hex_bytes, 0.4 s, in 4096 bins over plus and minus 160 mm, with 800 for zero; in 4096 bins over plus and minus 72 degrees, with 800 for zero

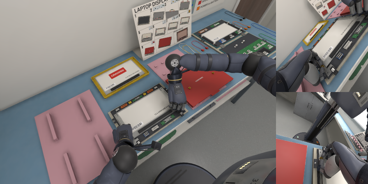R 163 633 353, 1 100 -6, 15 -6 -99, 0, tips 18 35 107, 18 57 108, 7 43 74, -10 40 66, -21 39 59. L -71 633 201, -2 100 6, 21 7 -97, 0, tips 17 -35 107, 18 -58 109, 6 -43 74, -10 -40 66, -21 -39 60. Base. Camera 634, -4 82 58, 100 5 0

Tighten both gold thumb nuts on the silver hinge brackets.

7F97ED7F88017D7A7BFF580C8497C88157B17D08017FB7DD8007FF7E180A8047D48157F88057ED821A7AFFF8127A37AA80F8657A98018017D78018017D87FD8007E6800800800
